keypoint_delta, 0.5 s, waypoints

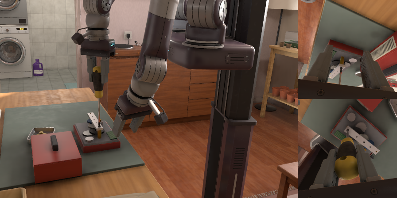R -148 245 931, 1 100 0, -94 1 33, 32. L -53 361 811, -29 88 37, -79 -1 -61, 50. Base. Camera 1331, 1 31 95, 100 -4 0

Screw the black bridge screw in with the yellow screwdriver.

R500494501471501518529501480 L500500500504500503497500497 B501501500
